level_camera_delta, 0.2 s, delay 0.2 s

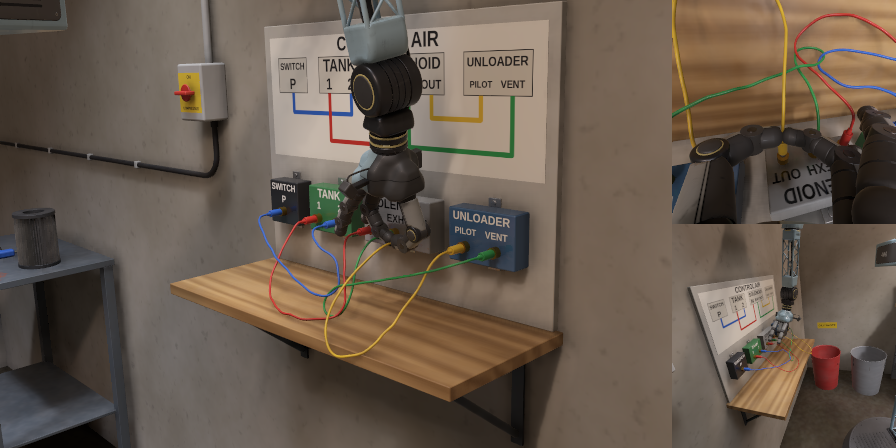R 85 307 1235, 4 95 30, -61 -22 76, 0, tips 0 -13 158, 30 103 173, 0 7 161, -30 103 173. Camera 433, -1 21 98, 100 3 0

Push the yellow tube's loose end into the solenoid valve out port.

R515499515500500500500t500504498i500498501m500492495r500495502
